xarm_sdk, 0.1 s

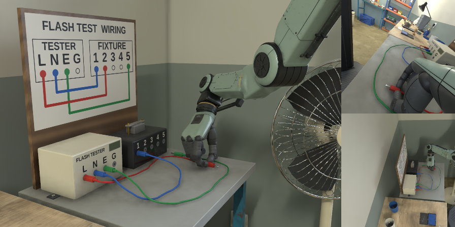R 545 83 880, -17 -10 -98, -50 87 0, 2, tips 23 38 129, 25 65 132, 8 54 76, -14 51 67. Base. Camera -323 498 1234, 93 -32 -20, -33 -94 0
arm.set_servo_cartesian([545.0, 83.3, 880.3, 179.9, -11.3, -149.9])
arm.set_gripper_position(17)
arm.move_thumb(22.6, 38.1, 128.6)
arm.move_index(24.6, 65.2, 132.3)
arm.move_middle(8.1, 53.8, 75.8)
arm.move_ring(-13.5, 51.3, 67.3)
base.move(0.0, 0.0, 0.0)

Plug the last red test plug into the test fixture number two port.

arm.set_servo_cartesian([545.2, 83.4, 879.8, 179.9, -11.3, -149.9])
arm.set_gripper_position(27)
arm.move_thumb(22.6, 37.1, 128.6)
arm.move_index(24.6, 66.2, 132.3)
arm.move_middle(8.2, 53.1, 76.0)
arm.move_ring(-13.5, 51.4, 67.2)
